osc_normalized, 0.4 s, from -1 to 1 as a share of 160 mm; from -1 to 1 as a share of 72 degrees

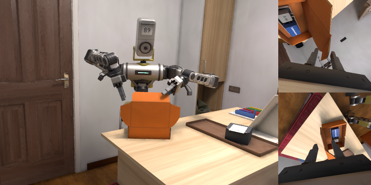R 560 -120 232, -1 34 -94, -100 -1 1, 45. L 530 96 241, 47 -73 -49, 73 2 68, 40. Base. Camera 1758 -73 507, -98 3 -20, 2 100 4

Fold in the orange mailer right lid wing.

[0.000, 0.000, 0.000, 0.000, 0.000, 0.000, 0.18, 0.001, 0.392, 0.109, 0.143, 0.264, 0.052, 0.21, 0.000, 0.000, 0.000]
